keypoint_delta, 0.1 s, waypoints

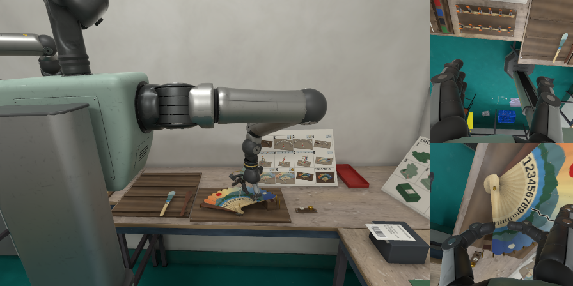R 122 564 885, -3 100 5, -44 -6 89, 20, tips 0 -20 129, 23 101 131, 0 18 131, -23 103 129. L -658 215 995, 0 100 -1, 100 0 -10, 126, tips 0 76 145, 23 -74 147, 0 -74 147, -23 -74 147. Base. Camera 632, -2 33 94, 100 5 0

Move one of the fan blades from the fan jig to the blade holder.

R516521498498500502505502496t500500500i500503497m500500500r500500501 L500500500498502501498500501 B500500500
